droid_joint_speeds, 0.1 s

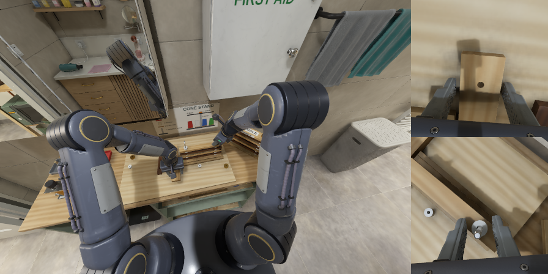R joints -30 33 -40 109 39 32 98, 500 -168 149, 30 30 -91, 71 -70 0, 32. L joints -13 50 4 108 -41 34 53, 420 79 26, 0 0 -100, -1 100 0, 58. Torso joints 513. Base. Camera 49 -16 743, 63 -13 -76, -20 -98 0

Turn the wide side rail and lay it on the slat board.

[0.00, 0.00, 0.00, 0.00, 0.00, 0.00, 0.00, 0.71, 0.00, 0.00, 0.00, 0.00, 0.00, 0.00, 0.00, 0.64, 0.000, 0.000, 0.000, 0.00]
